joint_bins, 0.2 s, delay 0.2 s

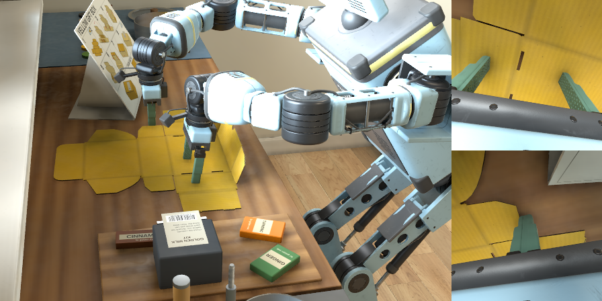R joints 132 32 -106 75 -80 81 -132, 624 -222 13, 0 0 -100, -11 -99 0, 0. L joints 129 18 -100 87 88 -79 66, 575 55 16, 14 -1 -99, -6 -100 0, 109. Torso joints 299. Base. Camera 898 1408 823, -25 -84 -48, -96 28 2

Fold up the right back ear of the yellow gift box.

122 142 142 132 143 117 123 0 128 128 128 128 128 128 128 255 128 128 128 128
